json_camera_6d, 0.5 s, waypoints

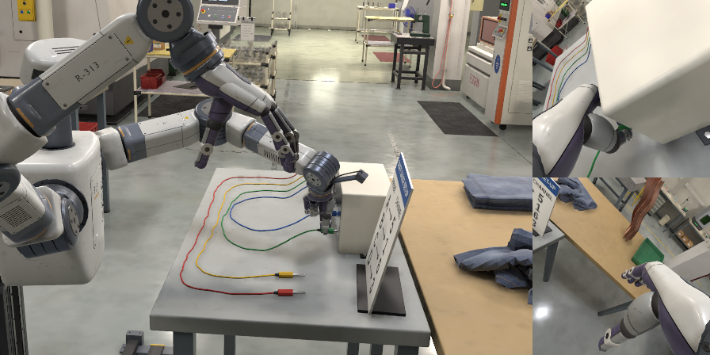R -30 -24 895, -3 95 30, 99 0 11, 96, tips 15 -12 123, 21 106 124, 4 106 125, -13 107 122, -28 104 102. L 157 134 1752, 4 95 31, 0 31 -95, 8, tips 15 -33 124, 26 -56 125, 10 -57 125, -10 -43 56, -22 -41 51. Base. Camera 1562, 3 -95 -30
{"right": {"position": [-0.030, -0.024, 0.895], "rotation": [-0.110, -0.306, 0.946, 0.993, -0.001, 0.115], "gripper": 0.096, "thumb": [0.015, -0.012, 0.123], "index": [0.021, 0.106, 0.124], "middle": [0.004, 0.106, 0.125], "ring": [-0.013, 0.107, 0.122], "little": [-0.028, 0.104, 0.102]}, "left": {"position": [0.157, 0.134, 1.752], "rotation": [0.999, -0.035, -0.015, -0.004, 0.306, -0.952], "gripper": 0.008, "thumb": [0.015, -0.033, 0.124], "index": [0.026, -0.056, 0.125], "middle": [0.010, -0.057, 0.125], "ring": [-0.010, -0.043, 0.056], "little": [-0.022, -0.041, 0.051]}, "base": [0.000, 0.000, 0.000]}

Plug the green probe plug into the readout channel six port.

{"right": {"position": [-0.029, -0.024, 0.895], "rotation": [-0.110, -0.306, 0.946, 0.993, -0.001, 0.115], "gripper": 0.096, "thumb": [0.015, -0.012, 0.123], "index": [0.021, 0.106, 0.124], "middle": [0.004, 0.106, 0.125], "ring": [-0.013, 0.107, 0.122], "little": [-0.028, 0.104, 0.102]}, "left": {"position": [0.167, 0.135, 1.749], "rotation": [0.999, -0.046, -0.004, 0.010, 0.309, -0.951], "gripper": 0.000, "thumb": [0.020, -0.066, 0.109], "index": [0.021, -0.040, 0.118], "middle": [0.005, -0.041, 0.116], "ring": [-0.010, -0.042, 0.056], "little": [-0.022, -0.041, 0.050]}, "base": [0.000, 0.000, -0.001]}
